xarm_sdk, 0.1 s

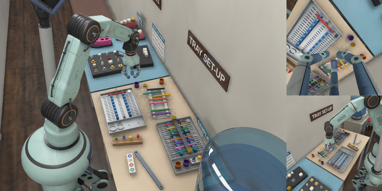R 332 334 168, 0 3 -100, 92 40 2, 19, tips 0 -23 146, 13 8 147, -13 8 146. Base. Camera 212 -934 1168, 10 73 -67, 99 -16 -2
arm.set_servo_cartesian([331.7, 334.1, 167.7, 179.1, -1.6, 113.4])
arm.set_gripper_position(116)
arm.move_thumb(0.0, -22.6, 146.4)
arm.move_index(13.2, 7.5, 146.9)
arm.move_middle(-13.3, 7.5, 146.4)
base.move(0.0, 0.0, 0.0)

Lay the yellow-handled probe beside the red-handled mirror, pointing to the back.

arm.set_servo_cartesian([343.4, 330.5, 164.7, 178.6, -1.5, 104.4])
arm.set_gripper_position(115)
arm.move_thumb(0.0, -21.9, 146.5)
arm.move_index(13.0, 7.5, 146.2)
arm.move_middle(-13.9, 8.0, 146.3)
base.move(0.0, -0.1, 0.0)
